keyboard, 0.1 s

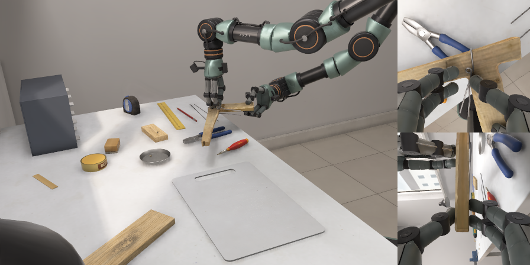R 141 459 1291, -59 -1 -81, 0 100 -2, 9, tips 0 -14 145, 12 12 146, -12 11 146. L 34 437 1273, 2 100 -7, 44 5 90, 13, tips 0 16 145, 12 -14 146, -12 -14 146. Camera 1302, -2 39 92, 100 6 0

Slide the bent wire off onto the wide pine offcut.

R> x9 L> s2
